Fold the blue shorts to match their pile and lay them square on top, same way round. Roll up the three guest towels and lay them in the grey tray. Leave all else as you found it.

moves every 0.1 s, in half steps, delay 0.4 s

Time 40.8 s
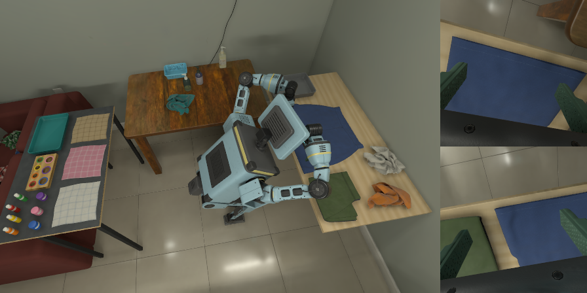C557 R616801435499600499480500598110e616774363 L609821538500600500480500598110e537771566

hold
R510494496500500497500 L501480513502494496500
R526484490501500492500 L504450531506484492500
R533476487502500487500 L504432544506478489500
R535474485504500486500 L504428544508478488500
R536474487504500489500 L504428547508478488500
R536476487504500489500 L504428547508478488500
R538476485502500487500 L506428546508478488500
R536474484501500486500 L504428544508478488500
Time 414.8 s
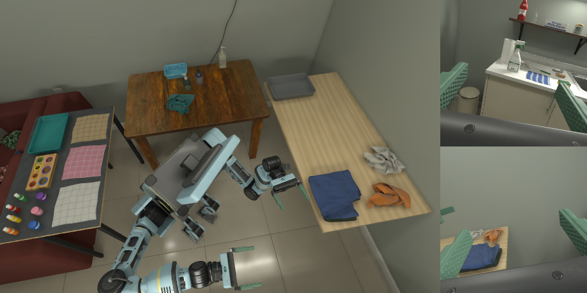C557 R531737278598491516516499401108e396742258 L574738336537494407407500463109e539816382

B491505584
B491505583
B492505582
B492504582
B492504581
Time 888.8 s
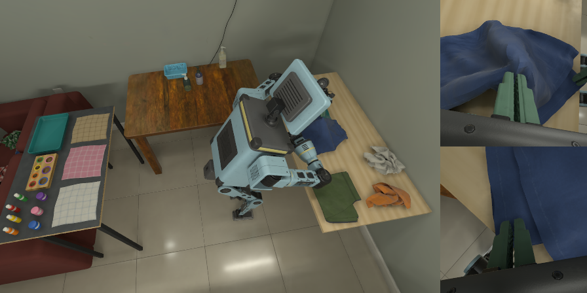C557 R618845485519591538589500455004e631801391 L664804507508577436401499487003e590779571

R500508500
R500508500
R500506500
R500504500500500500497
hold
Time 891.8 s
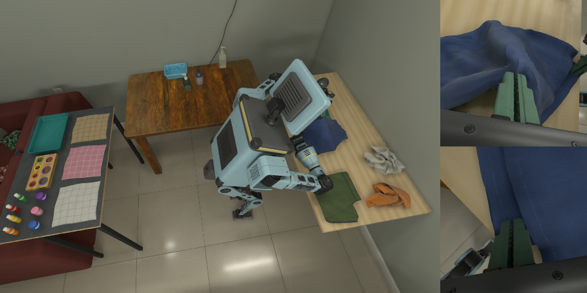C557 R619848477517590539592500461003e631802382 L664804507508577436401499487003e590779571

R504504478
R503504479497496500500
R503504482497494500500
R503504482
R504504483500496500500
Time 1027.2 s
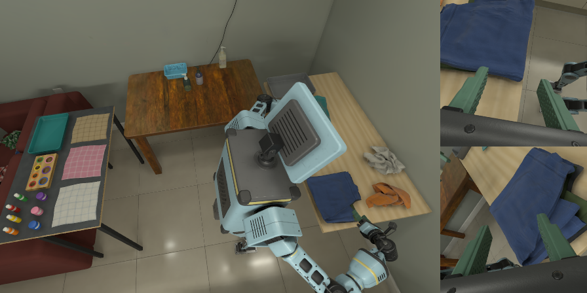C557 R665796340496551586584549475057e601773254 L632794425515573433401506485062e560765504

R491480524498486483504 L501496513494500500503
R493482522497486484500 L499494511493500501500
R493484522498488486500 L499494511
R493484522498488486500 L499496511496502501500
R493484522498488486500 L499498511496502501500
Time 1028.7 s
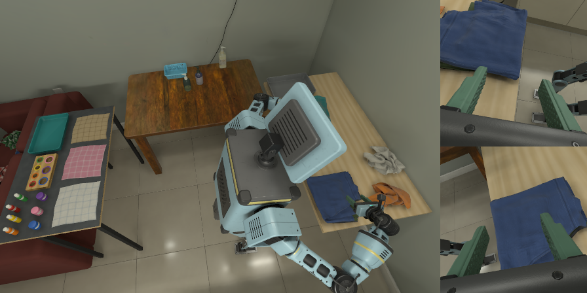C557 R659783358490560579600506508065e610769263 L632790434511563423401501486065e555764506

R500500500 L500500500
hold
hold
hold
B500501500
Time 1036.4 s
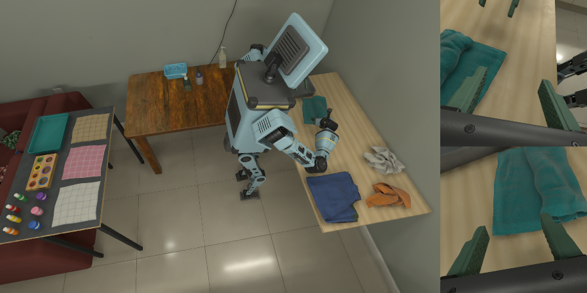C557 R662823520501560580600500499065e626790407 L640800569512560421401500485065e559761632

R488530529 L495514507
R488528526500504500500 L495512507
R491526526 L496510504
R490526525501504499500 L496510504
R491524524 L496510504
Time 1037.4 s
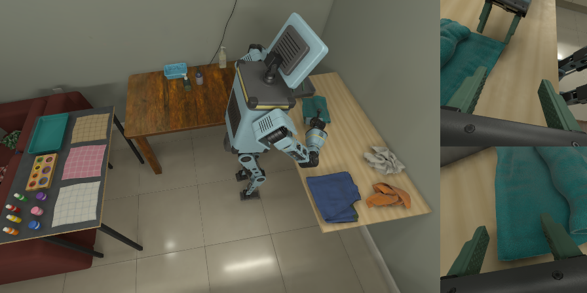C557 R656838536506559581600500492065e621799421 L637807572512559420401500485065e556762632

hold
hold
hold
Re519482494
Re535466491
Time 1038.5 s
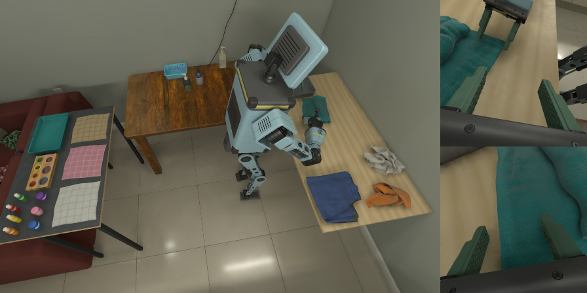C557 R655841539508559580600500491065e625795423 L637808573512559420401500485065e555762632

Re525462507
hold
hold
hold
R499500501
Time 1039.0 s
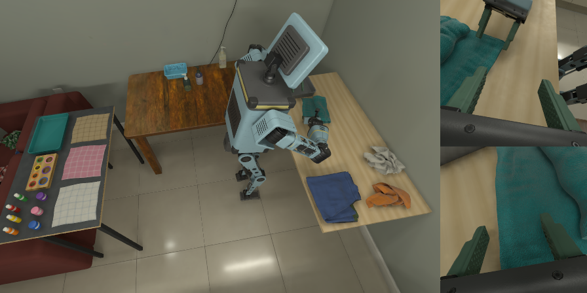C557 R655841539508559580600500491065e634784424 L637808573512559420401500485065e555762632

R497506503
R498512504
R498518507501500501500
R497520508
R498518507e499502514
R500514506e502498511
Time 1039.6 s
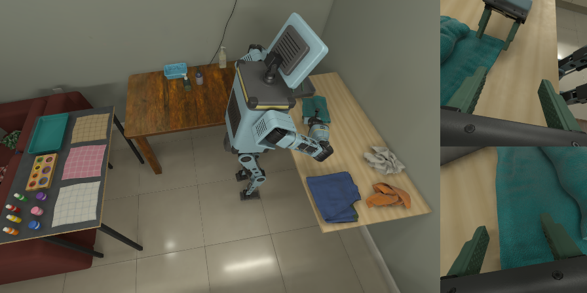C557 R655842539507559580600500491065e635781424 L636808573512559420401500485065e555762632

hold
hold
hold
hold
R500502500
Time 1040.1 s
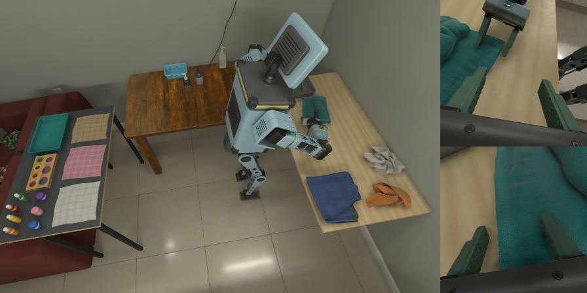C557 R654846541507559581600500491065e635782428 L636808573512559420401500485065e555762632

R500504500
R500506500
R500508500
R500508500
R500508500500500500500
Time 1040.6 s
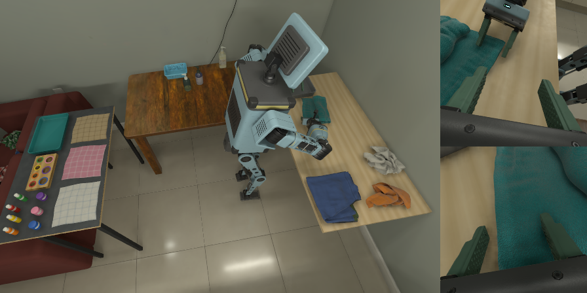C557 R654847541507559581600500491065e635782428 L637808573512559420401500485065e555762632

hold
R499508499
hold
hold
hold
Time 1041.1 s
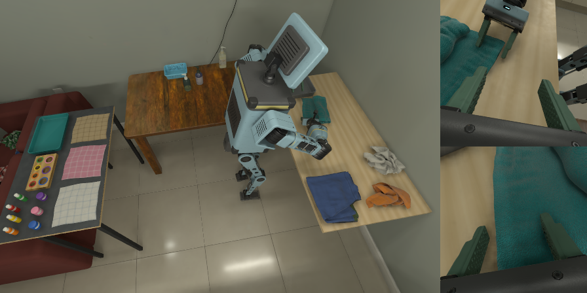C557 R655847542508558581600500491065e635783428 L636808573512559420401500485065e556762632

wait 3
R499506499499500501496
hold
R497506500497500503494
hold
R497504500500500503494
hold
R497506500
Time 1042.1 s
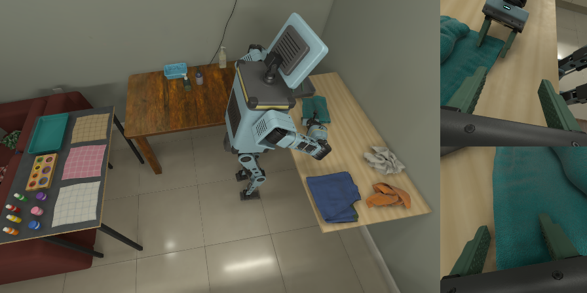C557 R655848541508558581600499491061e634783428 L636808573512559420401500485065e556762632

hold
R496506498499500501495
hold
hold
hold
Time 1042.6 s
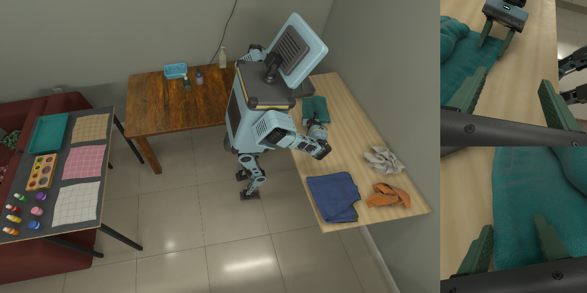C557 R655847542508557581600500491049e635783428 L636808573512559420401500485065e556762632

R497506500497498503494
hold
R496506498499500501500
hold
R497508500499500501494
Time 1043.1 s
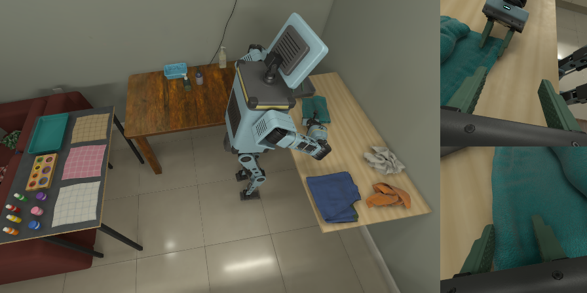C557 R655847542508557581600499491040e634783428 L636808573512559420401500485065e556762632

hold
R496506498
hold
R497506500497500503494
hold
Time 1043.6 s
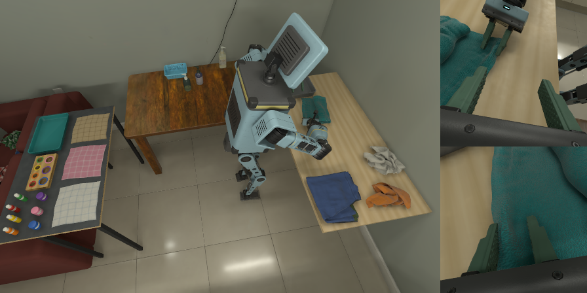C557 R655847542508558581600499491034e635783428 L636808573512559420401500485065e556762632

hold
hold
R496508498500500503495
R496506498
hold
hold
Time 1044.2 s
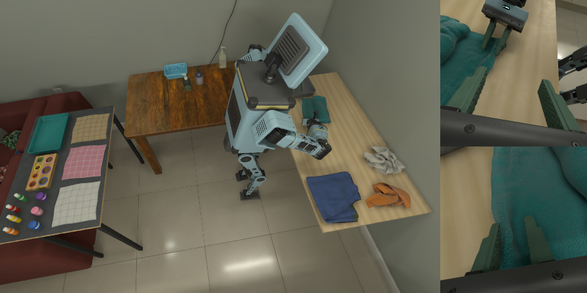C557 R655847542508558581600499491028e635783428 L636808573512559420401500485065e556762632

R496508498499500501493
hold
R496506498499500501491
R496506498497498500491
R499508499497500500494
R499508499499500501494
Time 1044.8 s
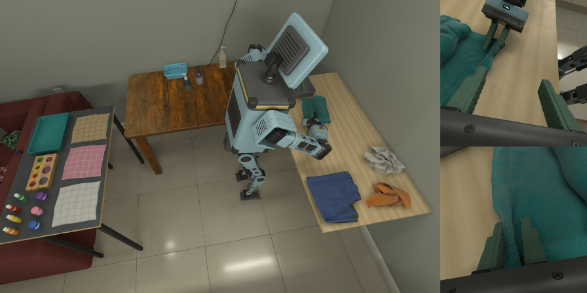C557 R655847542508558581600500491019e635783428 L636808573512559420401500485065e556762632

hold
hold
R499508496
hold
L500500500
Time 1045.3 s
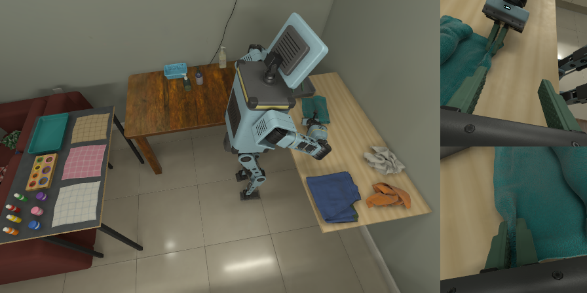C557 R655847542508557582600500491008e635783428 L636808573512559420401500485065e555762632

hold
R499508499
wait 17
R500506497
hold
R499508499
hold
hold
hold
hold
hold
hold
hold
hold
hold
hold
hold
hold
hold
hold
hold
hold
R500506497
hold
R499508499
hold
hold
hold
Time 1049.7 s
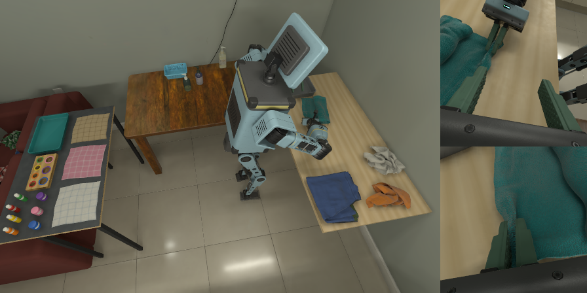C557 R654847542507557582600500491007e635782428 L636808573512559420401500485065e555762632

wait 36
R499504490 L501502499
R500502484496500501500 L503502495500502500500
R500500482 L503502492
R498496480 L503502492500502500500
R499494477499498501500 L502504490
R498494480499498501490 L504504489500502500500
R500496479 L504506489500504500500
R496498477500498500500 L504508489
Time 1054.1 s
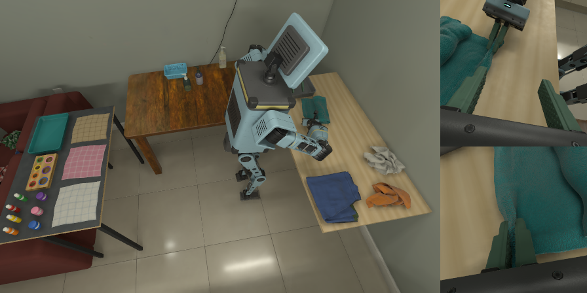C557 R654847539507559581600500491006e635782424 L637809572511559420401500486065e557763632

R496498474500496500500 L505506488
R497498473500496500500 L507506486
R497500473500496500500 L505510485500502500500
R496500471500496500500e507480481 L505512485
R495498473500496500500e507482481 L505512485500502500500
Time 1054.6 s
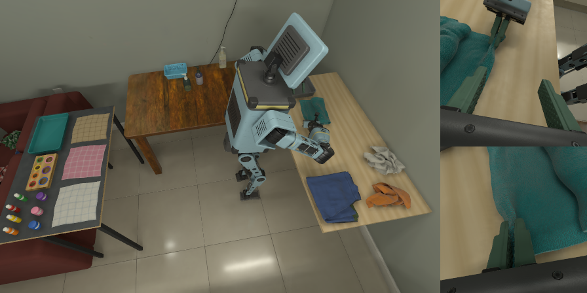C557 R654845532506560580600500493005e636780419 L638810569509559420401500488065e559765630

R496498471499496501500e501488477 L504512483
R495500470499496501500 L505514482500502500500
R498498470500496500500 L505512482
R495500470501494501500 L505514482
R495500470 L507514483500502500500
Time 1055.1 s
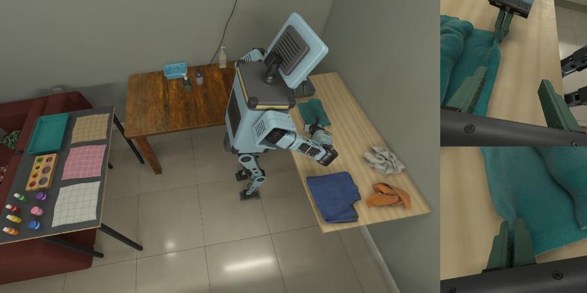C557 R654845525503559580600500496005e637776414 L639812565508559420401500490065e561768629

R498500470500496500500 L507514483
R499500472500494500500 L507514483
R496502471 L507514483
R496500471500496500500 L505514485
R496498471500494500500 L505514485500502500500
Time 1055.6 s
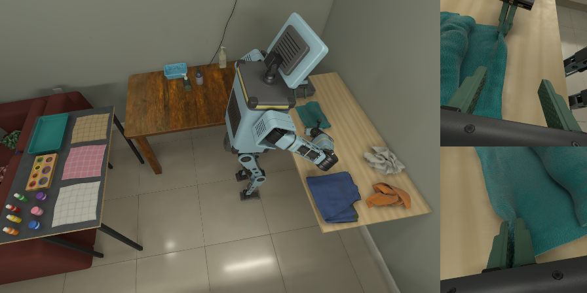C557 R653845517500559580600501500005e635776406 L641816560507559419400500491065e564772627

R495500473 L505514485
R496500474500496500500 L507512486
R497502476500496500500 L505512488
R497502479500496500500 L504512486
R499500477500496500500 L504514489
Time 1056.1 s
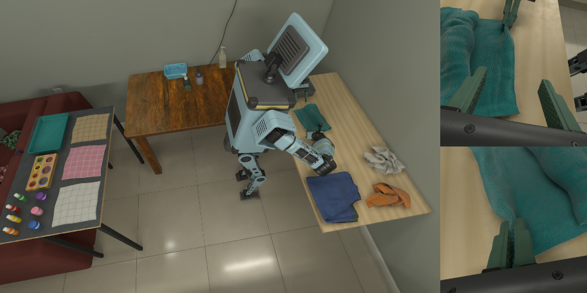C557 R652845509496559580600501504005e631778399 L643820556506559419400500492065e567775624

R497500479499496501500 L505512490
R498502480499496501500 L504512489500502500500
R500500482500496500500 L504510489
R497502484 L503510492
R498500491
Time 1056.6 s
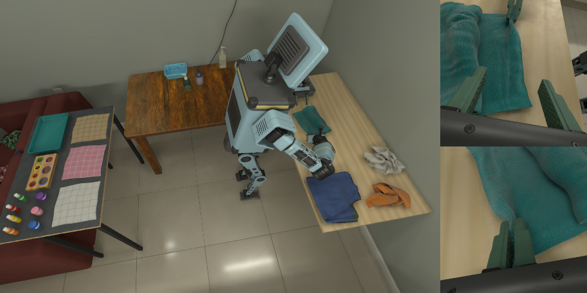C557 R651845502494559580600500507005e628779393 L644823552506559419400500492065e569778622

hold
hold
hold
hold
L498506491500498500500
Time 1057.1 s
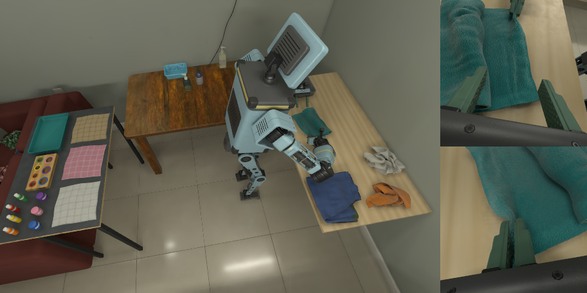C557 R651845498492559580600501510005e626779390 L645826550505559419400500493065e571780621

L494512484500494500500
L491516481500494500500
L490516482500492500500
L490520480500492500500
L490522480500492500500
L490526480500490500500
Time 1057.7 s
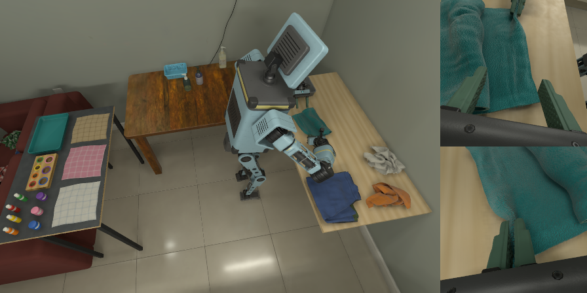C557 R651845498492559580600501510005e626779390 L644827548507559419400500491065e570780621

L491526481500490500500
L491528481500490500500
L493528483500490500500
L492528485500492500500e495506497
L494526487500492500500
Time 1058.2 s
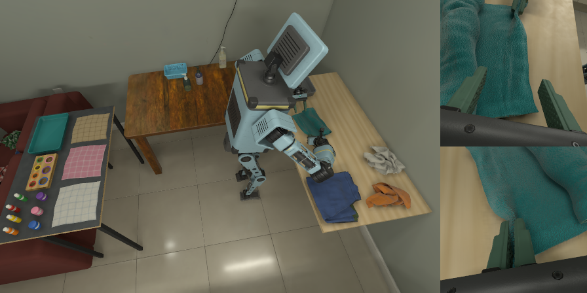C557 R651845498492559580600501510005e626779390 L642833543514559420401500483065e567782620

L496526490501492499500
L495526491500492500500
L496524493500492500500
L498520494500494500500
L500512497
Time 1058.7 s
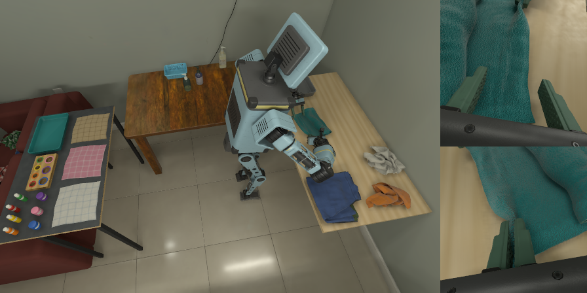C557 R651845498492559580600501510005e626779390 L640840538520559422403500475065e565785619

hold
L500500500
hold
hold
L500502500
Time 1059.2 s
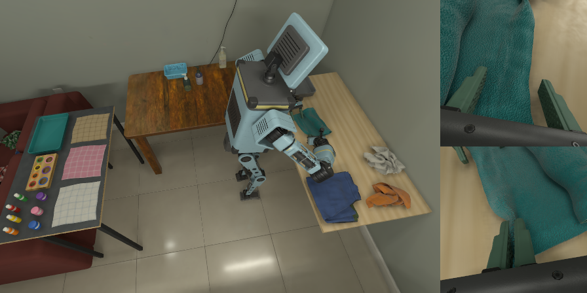C557 R651845498492559580600501510005e626779390 L639846536525559423405500469065e564788617

hold
L499504499
hold
hold
L500504500500500500496
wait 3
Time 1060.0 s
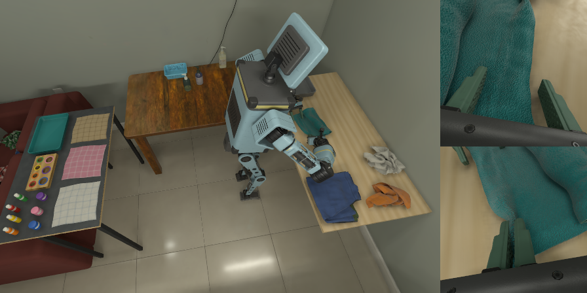C557 R651845498492559580600501510005e626779390 L639846536525559423405500469065e564788617

L499504501501500501494
hold
L497504500500500503494
hold
hold
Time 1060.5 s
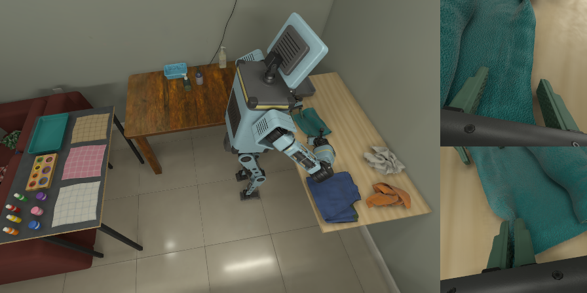C557 R651845498492559580600501510005e626779390 L639847536526559423405501469061e564788617

L500506500
L500506500501500501494
L497504500
L497504500501502501495
hold
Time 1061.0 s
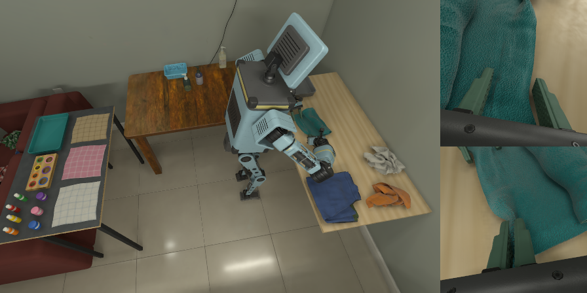C557 R651845498492559580600501510005e626779390 L639847536525558423405500469050e564788617

L497504500500500503494
hold
hold
hold
L499506501500500500494
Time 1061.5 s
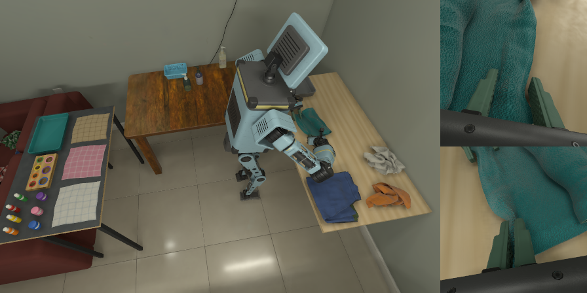C557 R651845498492559580600501510005e626779390 L639847536525559423405501469034e564788617

hold
L497504500501500501495
hold
L500506500501502501493
hold
L499504501501500501491
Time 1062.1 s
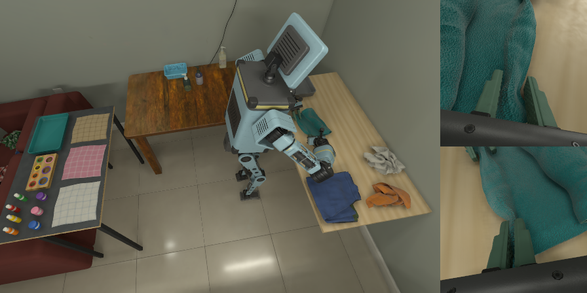C557 R651845498492559580600501510005e626779390 L639847536526558423405501469028e563788617

L497504500501500501491
L497504500501500501495
L499506501501500501495
hold
L500504500
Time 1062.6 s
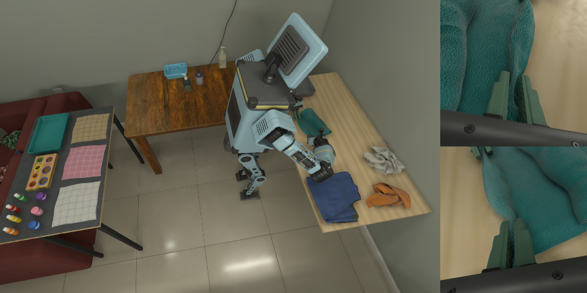C557 R651845498492559580600501510005e626779390 L639847536525559423405501469010e564788617

hold
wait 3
R501494499500494500500 L501496501500502500500
R501486499501490499500 L504486502499504501500
R501480499501488499500 L506478500499504501500
R500478497503486500500 L506474500500504500500
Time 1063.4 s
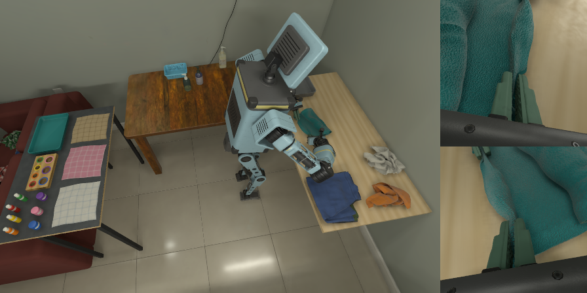C557 R651845498492559580600501510005e626779390 L639847536525559423405500469006e564788617

R500478497503486500500 L506472500499504499500
R500478497503486500500 L507470499497504500500
R501472499503490500500 L507468499496504501500
R503468497504494502500 L507466499494504500500
R504468496504498502500 L509464498494502500500
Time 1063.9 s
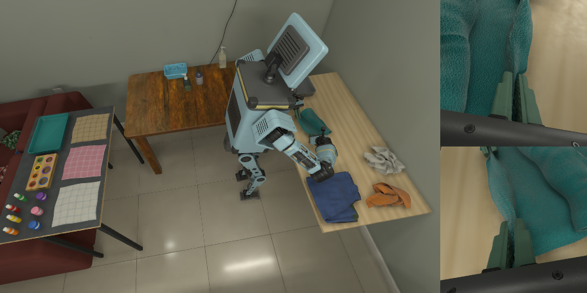C557 R651841498485558580598500518005e626779390 L640842536523559422404500472006e565787618

R506466498507500502500 L509464498494502500500
R506462498507502502500 L509462498493502498500
R507460496507502502500 L510460499493502498500
R507456496508502501500 L510456499493502498500
R507456496507500502500 L511456498493504498500
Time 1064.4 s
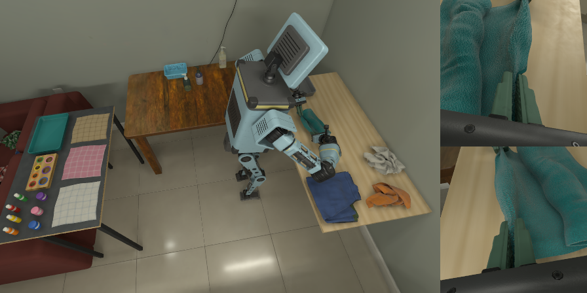C557 R652832497479555581597500525005e627776389 L642832536521555419403500475006e567784619

R507454496508500503500 L512454495492504499500
R510450496508502503500 L513454497492502499500
R509452495507502502500e501482486 L513452497492502497500
R509450495508502501500e502480487 L511452498492502497500
R510450496510502502500 L511452498492502499500
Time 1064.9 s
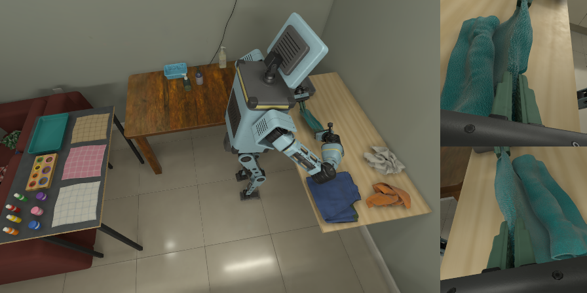C557 R654822496480550584597500524005e626774386 L645822536520550416403500477006e568782620

R510448496510502502500 L513450497492502499500
R509450495508502501500 L513450497490502498500
R509450495510502502500 L513450497490504498500
R509450495510502502500 L513452497490504498500
R510452496510502502500 L514450495490502498500
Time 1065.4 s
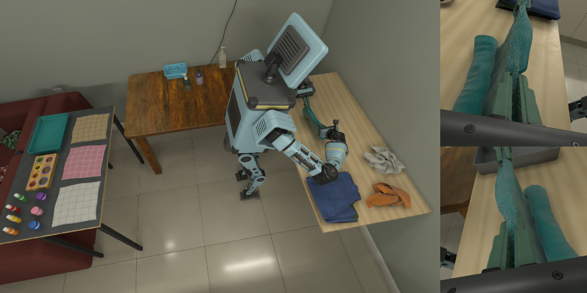C557 R657808495481542589598500521005e626770382 L648809535519543412402500479006e570780620

R510450496510502502500 L514450495489502499500
R509450495510502502500 L514450495490502498500
R510450494511502501500 L514452495490502498500
R509452495510502502500 L513452497490502498500
R510452496510502502500 L513450497490502498500
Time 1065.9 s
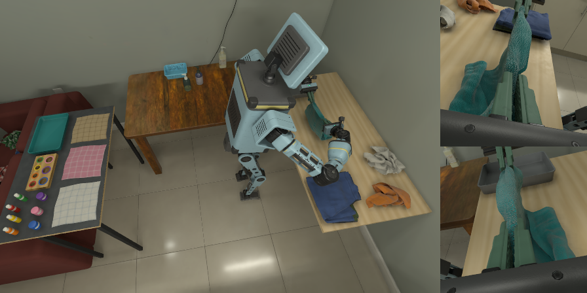C557 R659794494482534592598500519005e625768379 L652795534517534408402500481006e573779620

R510452496510502502500 L513452497490502498500
R509454495510502502500 L510454496489502499500
R507452496510502502500 L510452496490502498500
R507454496510500502500 L510454496492502499500
R507454496508500501500e504486499 L509456498492502499500e516488500
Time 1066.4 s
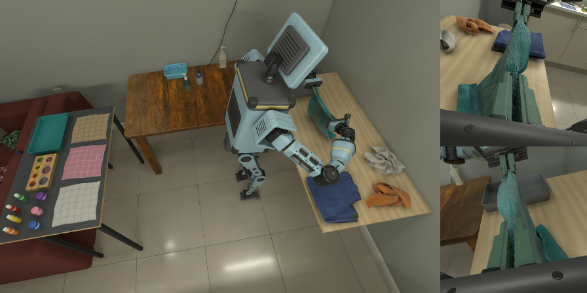C557 R662780492484525595599500517005e625766378 L656781533516525405401500483006e578779618

R509456498508500501500 L509456498493500498500
R506458498507500502500 L507458499493500498500
R506460498507500502500 L507458499493500498500
R506458498506502500500 L507460499493500498500
R506462498506500500500 L506460498494500500500
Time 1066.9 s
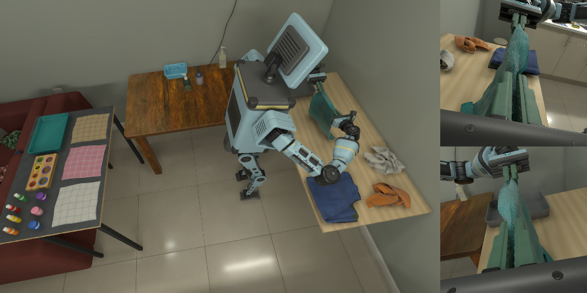C557 R665767491484516597599500516005e625764377 L658768532515516402401500485006e582777617

R506464498506500500500 L506464498494500500500
R506464498506500500500 L504464499494500500500
R504464499506500500500 L506466500494500500500
R504468499506500500500 L504468499494500500500
R504470499506500500500 L504468499494500500500
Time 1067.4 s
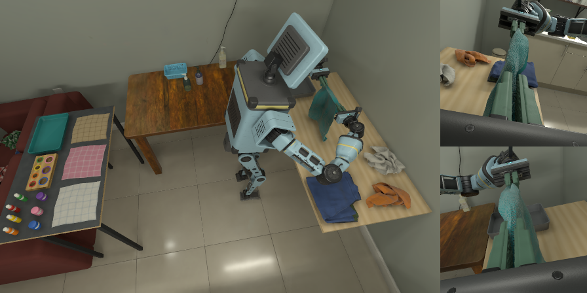C557 R666755491484510598599500516005e626761378 L661756531515510402401500485006e586774616

R504472499504500502500 L503470500496500498500
R504474499504500502500 L503474500496502498500
R501484499 L500486500
L500496500
hold
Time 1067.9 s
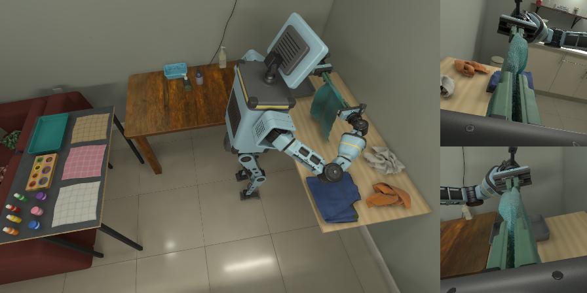C557 R668747490484506599599499516005e627760378 L662747531516506401401500484006e588773615

hold
R500500500
hold
hold
hold
